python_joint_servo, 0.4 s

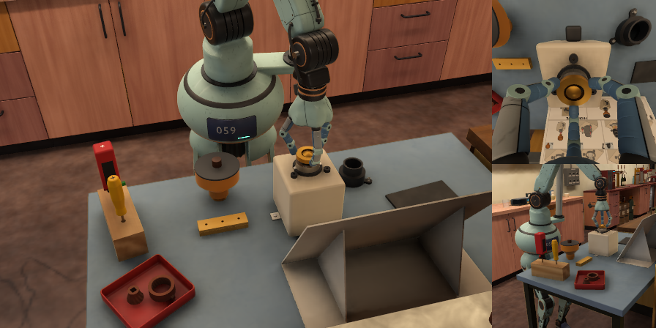R joints -24 16 114 -6 42 -42, 381 174 186, 0 0 -100, 34 94 0, 50, tips 0 -33 146, 29 17 146, -29 17 146. Torso joints 261. Base. Camera 1325 11 886, -79 2 -61, 4 100 -3
arm.servo_j([-0.421, 0.284, 1.994, -0.100, 0.726, -0.733])
arm.gripper.move(0.050)
arm.move_thumb(0.000, -0.033, 0.146)
arm.move_index(0.029, 0.017, 0.146)
arm.move_middle(-0.029, 0.017, 0.146)
torso.move(0.261)
base.move(0.000, 0.000, 0.000)

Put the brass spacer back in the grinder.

arm.servo_j([-0.417, 0.299, 2.001, -0.102, 0.705, -0.734])
arm.gripper.move(0.036)
arm.move_thumb(0.000, -0.022, 0.143)
arm.move_index(0.018, 0.010, 0.143)
arm.move_middle(-0.016, 0.009, 0.142)
